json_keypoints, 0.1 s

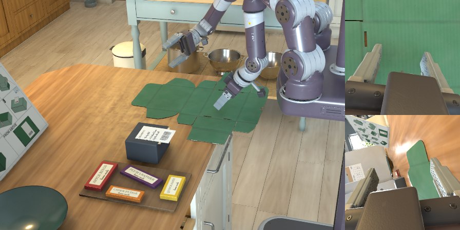R 639 -191 97, 52 80 -31, -12 -29 -95, 94. L 358 31 39, 56 -13 -82, -21 -98 1, 70. Base. Camera -35 1660 983, 29 -81 -51, -95 -31 -5
{"right": {"points": [576.3, -286.5, 134.0, 645.8, -174.7, 151.0, 631.7, -207.1, 43.2]}, "left": {"points": [290.4, 46.8, 136.9, 348.2, -13.0, 39.2, 367.5, 75.4, 38.5]}, "base": [0.0, 0.0, 0.000]}

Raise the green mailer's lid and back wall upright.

{"right": {"points": [570.0, -286.6, 137.2, 639.5, -174.9, 154.7, 625.9, -207.2, 46.7]}, "left": {"points": [284.3, 46.6, 138.6, 342.7, -13.1, 41.3, 361.9, 75.2, 40.7]}, "base": [-49.2, -1.9, -0.001]}
